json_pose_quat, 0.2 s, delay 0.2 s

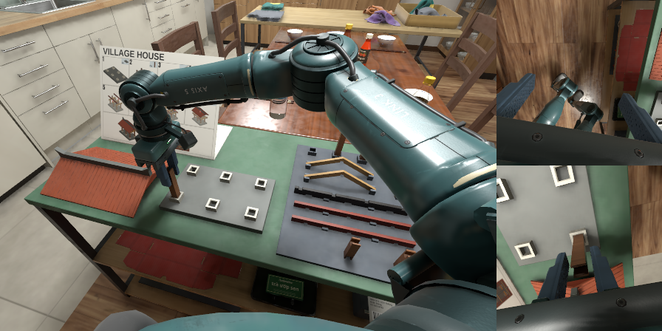R 537 -41 101, 0 0 -100, -75 66 0, 29. L 410 312 278, 1 1 -100, 58 -82 0, 110. Base. Head -26 43. Camera 104 -36 499, 66 -32 -68, -44 -90 0
{"right": {"position": [0.537, -0.041, 0.101], "rotation": [0.002, 0.411, -0.912, -0.002], "gripper": 0.029}, "left": {"position": [0.410, 0.312, 0.278], "rotation": [0.002, -0.953, -0.302, -0.004], "gripper": 0.110}, "base": [0.000, 0.000, 0.000], "head": [-0.452, 0.751]}

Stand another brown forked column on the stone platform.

{"right": {"position": [0.536, -0.044, 0.147], "rotation": [0.001, 0.411, -0.912, -0.002], "gripper": 0.034}}
